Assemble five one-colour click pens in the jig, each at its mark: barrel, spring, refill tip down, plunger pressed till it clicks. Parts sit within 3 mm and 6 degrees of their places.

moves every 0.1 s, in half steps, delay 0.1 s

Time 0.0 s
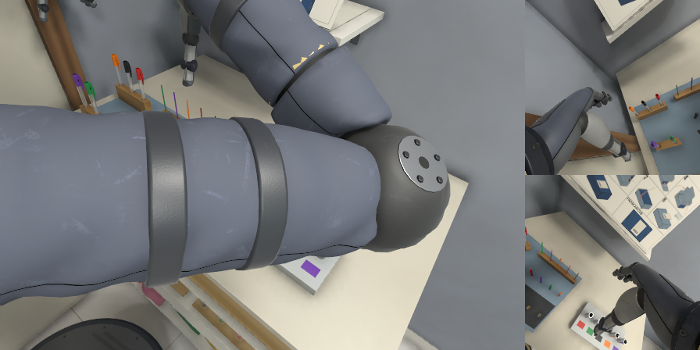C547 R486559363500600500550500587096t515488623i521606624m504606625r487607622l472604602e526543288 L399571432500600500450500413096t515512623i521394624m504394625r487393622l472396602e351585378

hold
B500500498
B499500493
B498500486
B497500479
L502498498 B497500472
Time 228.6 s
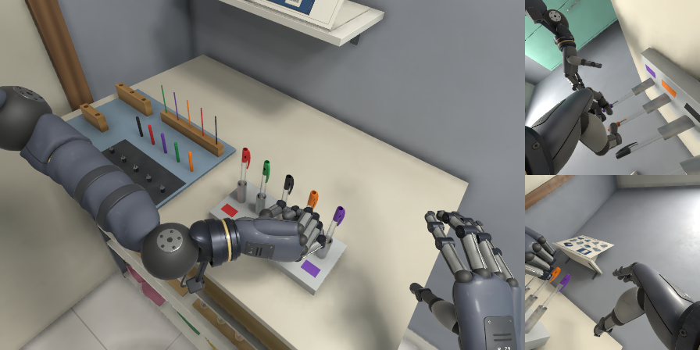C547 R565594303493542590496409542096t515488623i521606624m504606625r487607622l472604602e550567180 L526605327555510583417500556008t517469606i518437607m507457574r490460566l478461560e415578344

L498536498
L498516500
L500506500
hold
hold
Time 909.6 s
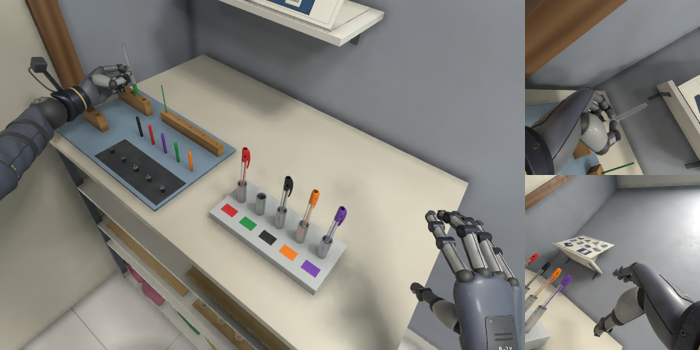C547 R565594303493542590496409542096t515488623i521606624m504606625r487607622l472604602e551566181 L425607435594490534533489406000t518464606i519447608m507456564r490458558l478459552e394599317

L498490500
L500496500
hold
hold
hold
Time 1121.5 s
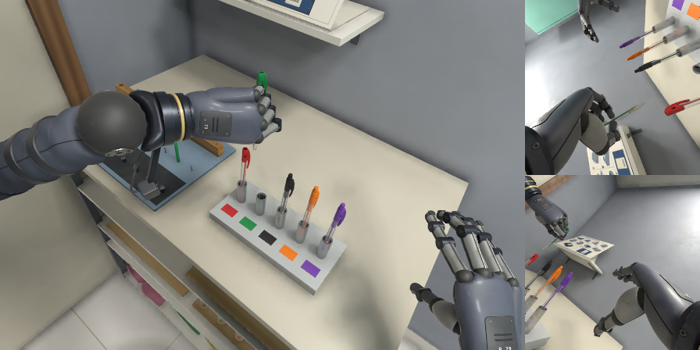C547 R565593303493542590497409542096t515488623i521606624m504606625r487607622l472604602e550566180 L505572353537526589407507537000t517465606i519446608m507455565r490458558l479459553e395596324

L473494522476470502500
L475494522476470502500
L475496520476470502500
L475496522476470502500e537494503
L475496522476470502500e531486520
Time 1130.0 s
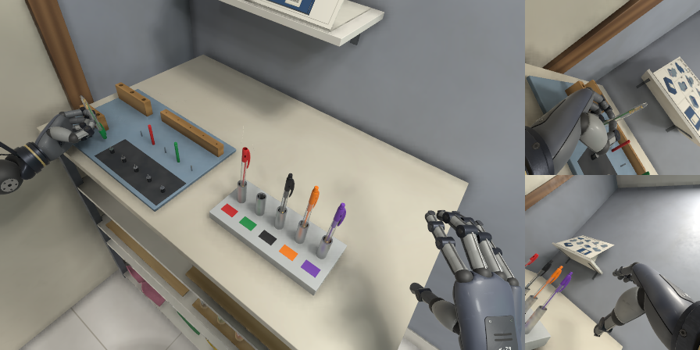C547 R565593303493542590497409542096t515488623i521606624m504606625r487607622l472604602e550566180 L414618397595487527528504404000t518464606i519447608m507455565r490458558l479459553e342579309

L497482507490506501500
L497482505490506499500
L499480504490506499500
L499484504490504501500
L499486504492504501500
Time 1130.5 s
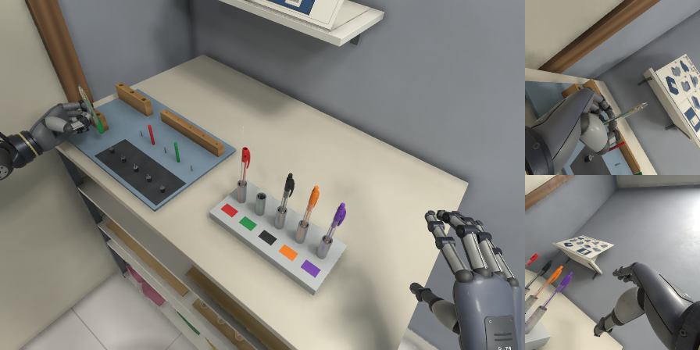C547 R565593303493542590497409542096t515488623i521606624m504606625r487607622l472604602e550566180 L414613398597490523523495403000t518464606i519447608m507455565r490458558l479459553e337572312

hold
hold
hold
hold
Li501503498
Lt501498499m500500501r500500501
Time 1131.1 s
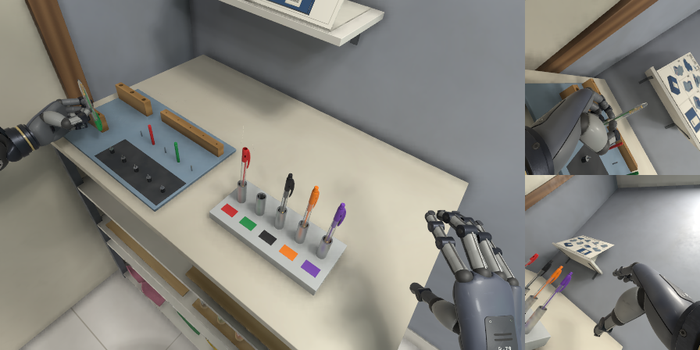C547 R565593303493542590497409542096t515488623i521606624m504606625r487607622l472604602e550566180 L414611398597491522521493403000t518464606i519447608m507455565r490458558l479459553e336570312

Ll500500501
Li500503499m500501502l500501501
Lr500500501
hold
Lm500500501r500500501l501500501
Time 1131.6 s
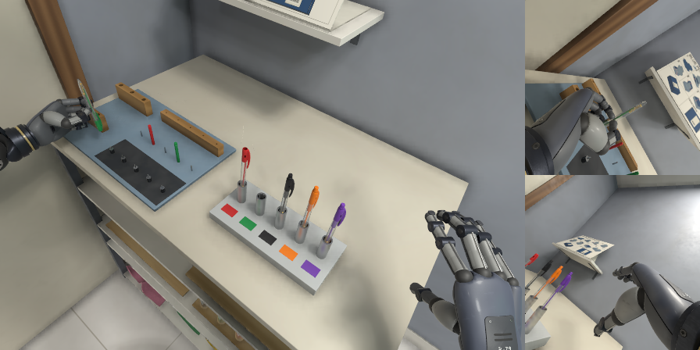C547 R565593303493542590497409542096t515488623i521606624m504606625r487607622l472604602e550566180 L414611398597491522521493403000t518464606i519447608m507456567r490458559l478460554e336570312

Lt500499500i500502499
Li500501500l500499500
Lt500501500i500499500m500500499r500500499l500500499
Lt500501500i500498500
hold
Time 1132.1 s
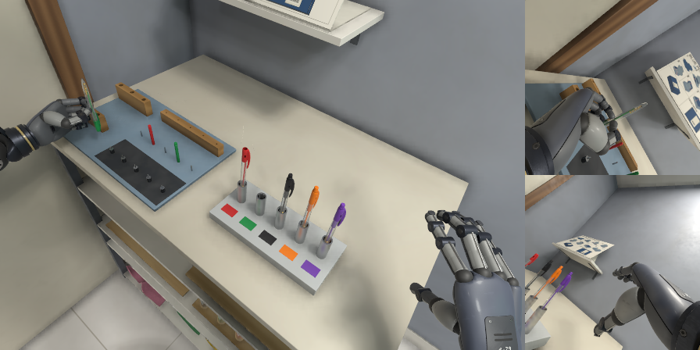C547 R565593303493542590497409542096t515488623i521606624m504606625r487607622l472604602e550566180 L414611398597491522521493403000t518465606i519446608m507456567r490458559l478459554e336570312

hold
Lt500499500i500498500m500500501r500500501l500500501
Lt500498500i500502500m499500508r500501507l501501506
Lt499495500i500505499
hold
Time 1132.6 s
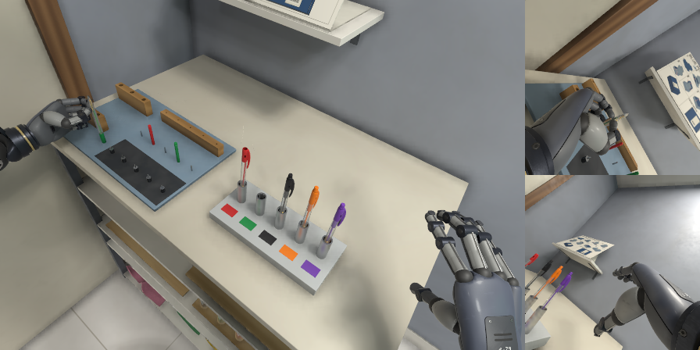C547 R565593303493542590497409542096t515488623i521606624m504606625r487607622l472604602e550566180 L414611398597491522521493403000t518464607i519445609m506457571r490459563l479461557e336570312

Lt500498498i500502498
Lt501496496i501504496m500500498r500500498l500500498
Li501504497m500500497r500500497
Lt501495498i501505498m500500497r500500497l501500497
Lm500500497r500500497
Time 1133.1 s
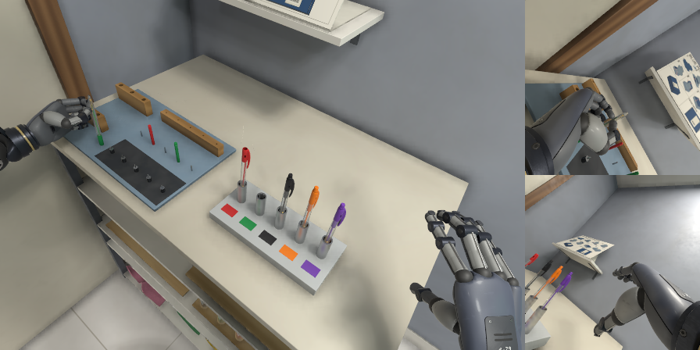C547 R565593303493542590497409542096t515488623i521606624m504606625r487607622l472604602e550566180 L414611398597491522521493403000t518464606i519445608m506457571r490460563l479461557e336570312

Lm500500497r500500497l501500498
Lm500500497r500500497l500500498
L500490500
L500478500m500500497r500499498l500499498
L506468501500498500500
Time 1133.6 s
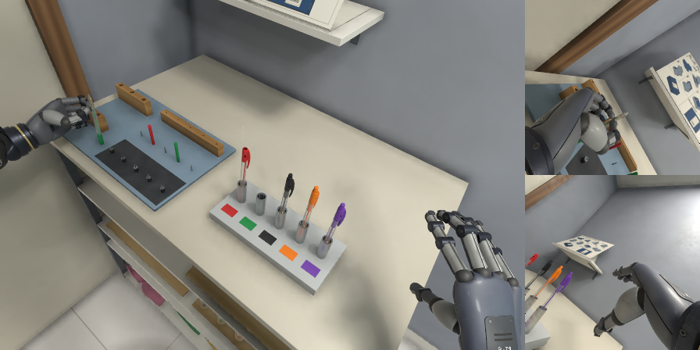C547 R565593303493542590497409542096t515488623i521606624m504606625r487607622l472604602e550566180 L413610398597491522521493403000t518464607i519445609m506456567r490460560l479461554e336570312

L513466504502494500500
L524476509504488499500m500499499r499499499l500499499
L534492511504482499500
L540500512504480499500
L540502512506478499500
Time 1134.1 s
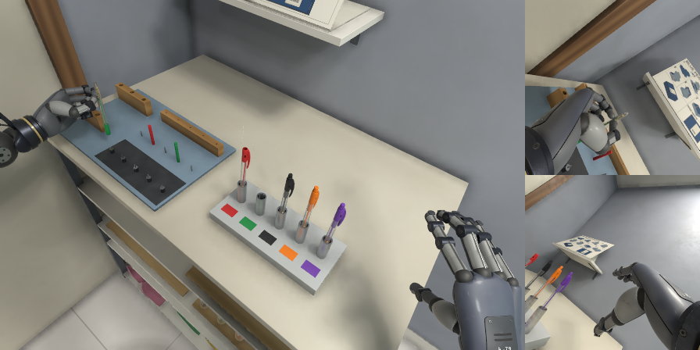C547 R565593303493542590497409542096t515488623i521606624m504606625r487607622l472604602e550566180 L419604401594490531531495405000t518464607i519445609m506456565r490458558l478459552e338575307

L538500513506478499500
L538500513506478499500
L538500513506480499500
L538502513504480499500
L534502511504482497500
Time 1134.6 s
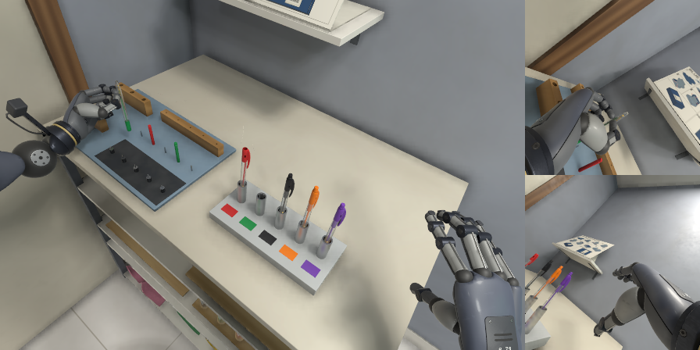C547 R565593303493542590497409542096t515488623i521606624m504606625r487607622l472604602e550566180 L430605405586487550550500414000t518464607i519445609m506456565r490458558l478459552e361597295

L525502508504486497500
L515502506502492500500
hold
hold
hold
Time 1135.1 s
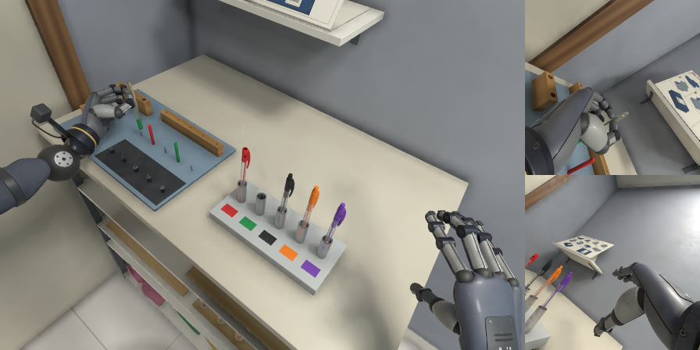C547 R565593303493542590497409542096t515488623i521606624m504606625r487607622l472604602e550566180 L434605407582485555556501417000t518464607i519445609m506456565r490458558l478459552e370602293

hold
L498502500
L498506500
L498508500
L498510500
L498510500
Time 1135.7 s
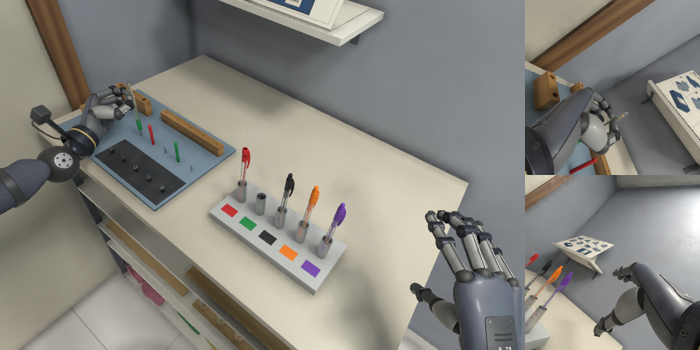C547 R565593303493542590497409542096t515488623i521606624m504606625r487607622l472604602e550566180 L434606407582485555556501417000t518464607i519445609m506456565r490458558l478459552e370601293

L498508500
L498506502
L498504502
L498504502
L498506500
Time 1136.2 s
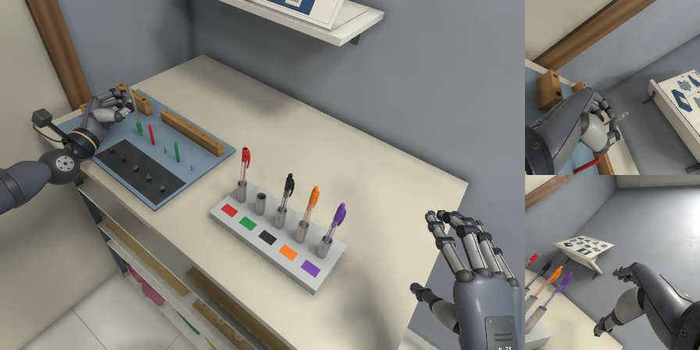C547 R565593303493542590497409542096t515488623i521606624m504606625r487607622l472604602e550566180 L433608407582485555556501417000t518464607i519445609m506456565r490458558l478459552e369601295

L500508500
L500508500
L500508500
L500508500
L500504500
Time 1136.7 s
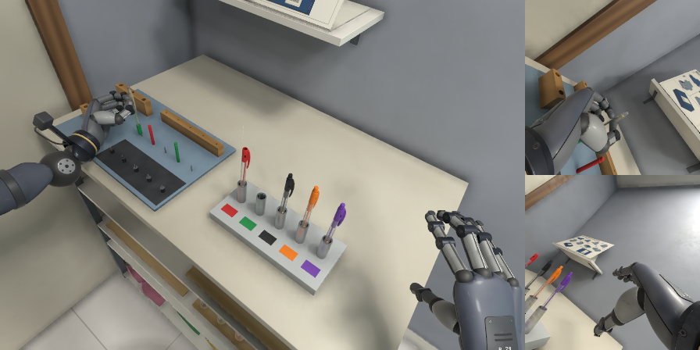C547 R565593303493542590497409542096t515488623i521606624m504606625r487607622l472604602e550566180 L433610407582485555556501417000t518464607i519445609m506456565r490458558l478459552e368600296

hold
hold
L498500498
L497500496
L499500494
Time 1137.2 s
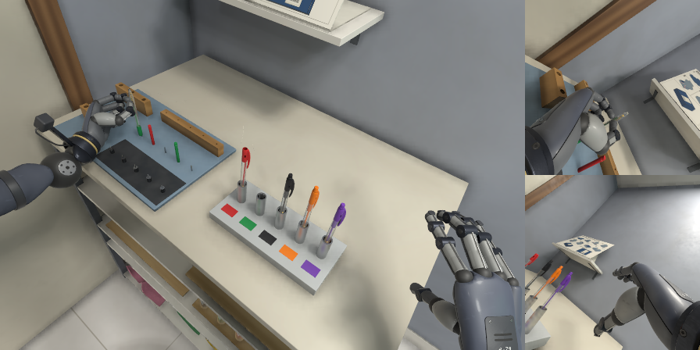C547 R565593303493542590497409542096t515488623i521606624m504606625r487607622l472604602e550566180 L433611407582485555556501417000t518464607i519445609m506456565r490458558l478459552e368600296

L501500494
L503500495
L506500497
L508500499
L507500503
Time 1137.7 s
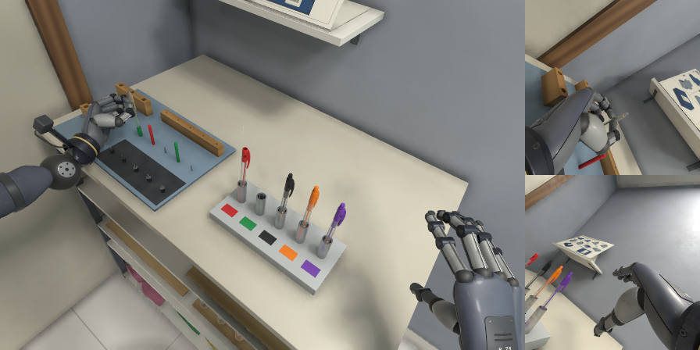C547 R565593303493542590497409542096t515488623i521606624m504606625r487607622l472604602e550566180 L433611406582485555556501417000t518464607i519445609m506456565r490458558l478459552e368601295

L505500505
L503498506
L499498506
L497500507
L495500505
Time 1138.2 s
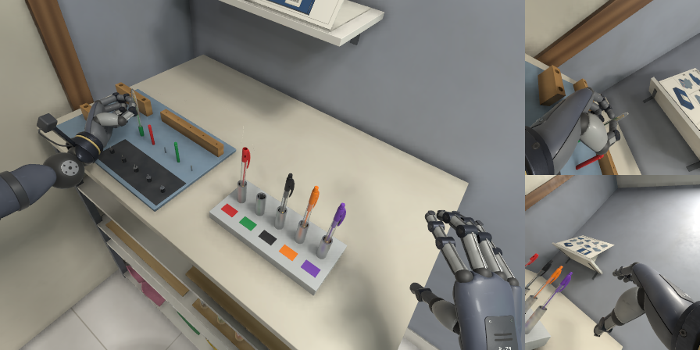C547 R565593303493542590497409542096t515488623i521606624m504606625r487607622l472604602e550566180 L434610407582485555556501417000t518464607i519445609m506456565r490458558l478459552e369601296

L494500501
L494498499
L493498497
L495500495
L497500494
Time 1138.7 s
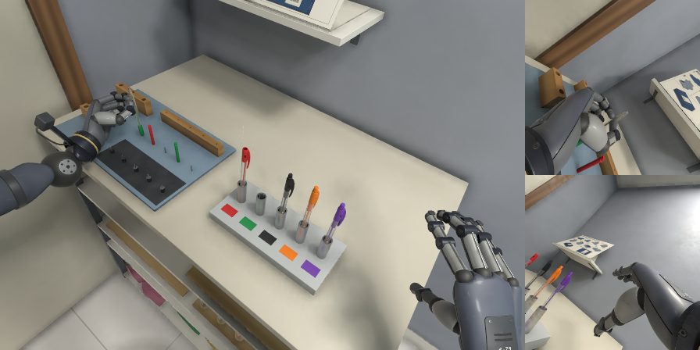C547 R565593303493542590497409542096t515488623i521606624m504606625r487607622l472604602e550566180 L433610407582485555556500417000t518464607i519445609m506456565r490458558l478459552e368600296

L499500494
L501500494
L505498495
L508498497
L506500501
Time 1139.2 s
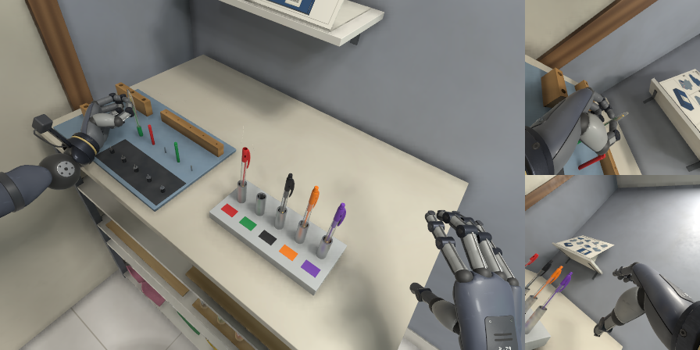C547 R565593303493542590497409542096t515488623i521606624m504606625r487607622l472604602e550566180 L433610406582485555556501417000t518464607i519445609m506456565r490458558l478459552e368601294

L507500503
L505500505
L503500506
L499498506
L497498505
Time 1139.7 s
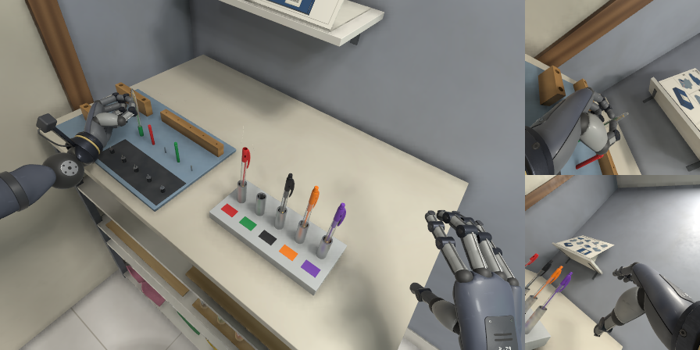C547 R565593303493542590497409542096t515488623i521606624m504606625r487607622l472604602e550566180 L434610407582485555556501417000t518464607i519445609m506456565r490458558l478459552e369601295

L495500505
L494500503
L494500499
L493500497
L495498495
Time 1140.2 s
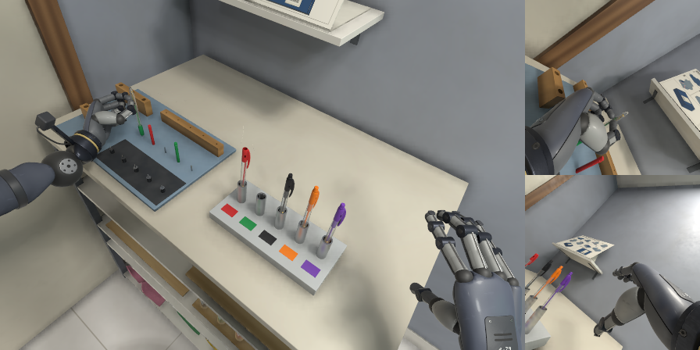C547 R565593303493542590497409542096t515488623i521606624m504606625r487607622l472604602e550566180 L433610408582485555556501417000t518464607i519445609m506456565r490458558l478459552e369600296

L497498494
L499500494
L503500493
L505500495
L506500497
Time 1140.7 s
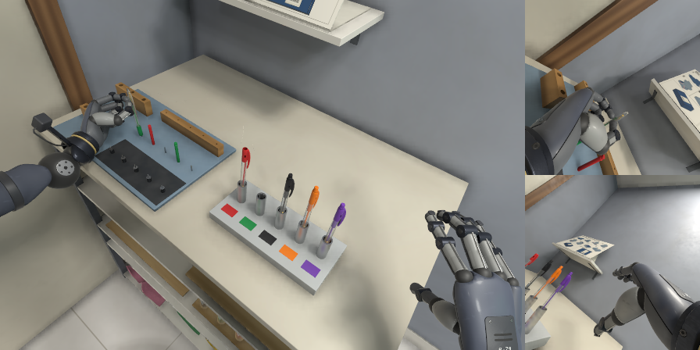C547 R565593303493542590497409542096t515488623i521606624m504606625r487607622l472604602e550566180 L433610406582485555556501417000t518464607i519445609m506456565r490458558l478459552e368600294

L506500501
L507500503
L505500503
L503498506
L499498506
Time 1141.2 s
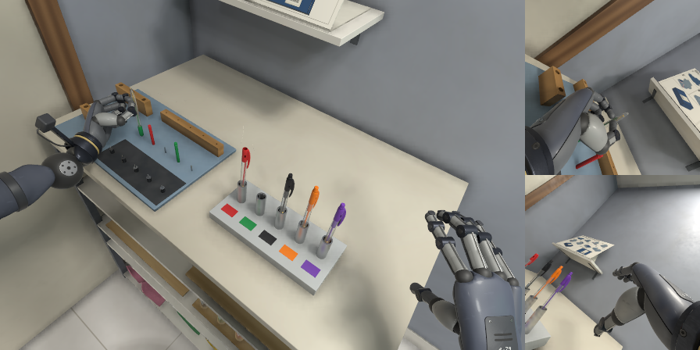C547 R565593303493542590497409542096t515488623i521606624m504606625r487607622l472604602e550566180 L434610406582485555556501417000t518464607i519445609m506456565r490458558l478459552e369601295

L497498507
L495500505
L494500503
L494500499
L493500497
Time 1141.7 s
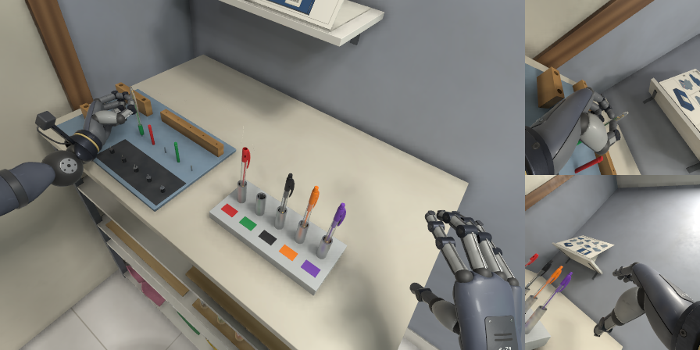C547 R565593303493542590497409542096t515488623i521606624m504606625r487607622l472604602e550566180 L434610408582485555556501417000t518464607i519445609m506456565r490458558l478459552e369601296

hold
hold
hold
L500502500
L498504500
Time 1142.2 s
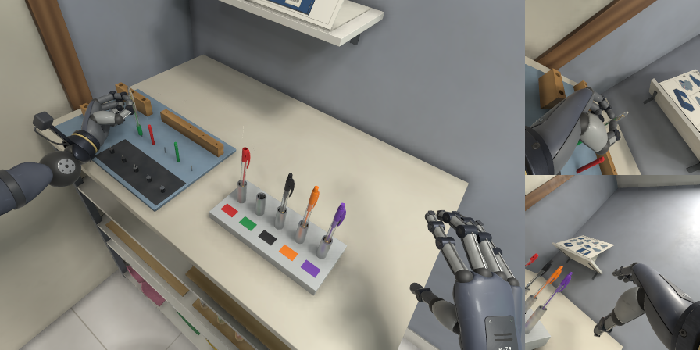C547 R565593303493542590497409542096t515488623i521606624m504606625r487607622l472604602e550566180 L433610407582485555556501417000t518464607i519445609m506456565r490458558l478459552e368600295

L498504500
L500504500
L499502496
L499500494t501494497i500504498r500499499
L503498492
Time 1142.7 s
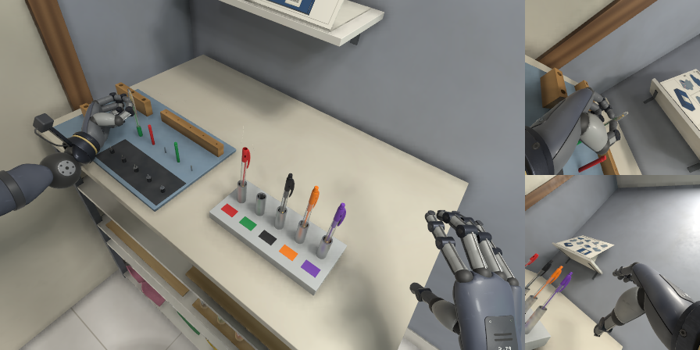C547 R565593303493542590497409542096t515488623i521606624m504606625r487607622l472604602e550566180 L433611407582485555556501417000t518464607i519445609m506456565r490458558l478459552e368600295

L505496493
L508496497
L508498503
L507498505
L503496508
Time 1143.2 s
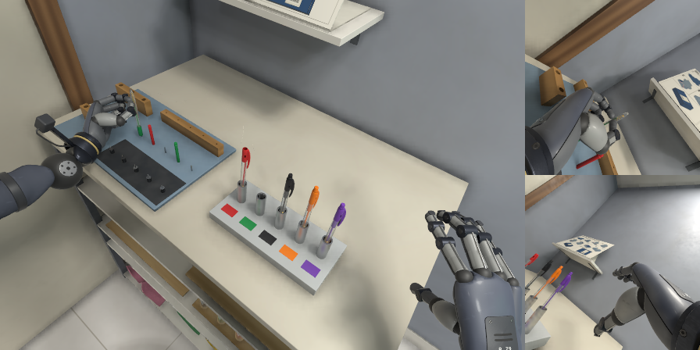C547 R565593303493542590497409542096t515488623i521606624m504606625r487607622l472604602e550566180 L434610406582485555556501417000t518463607i518445609m506456565r490457557l478459552e369601294

L497496508
L493496507
L492498501
L492498497
L493502497
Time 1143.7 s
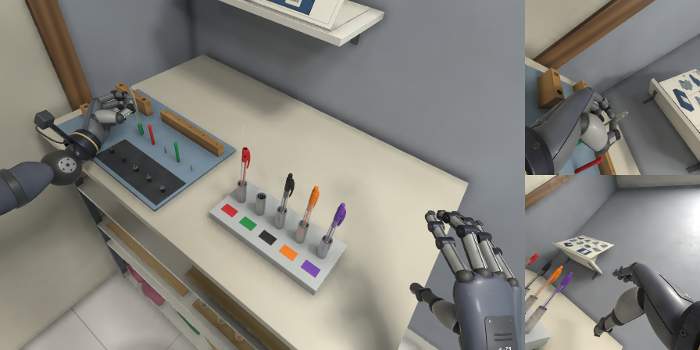C547 R565593303493542590497409542096t515488623i521606624m504606625r487607622l472604602e550566180 L433609408582485555556500417000t518463607i518445609m506456565r490457557l478459552e369601296

L498508500
L500510500
L502506500
L504502501
L507498503
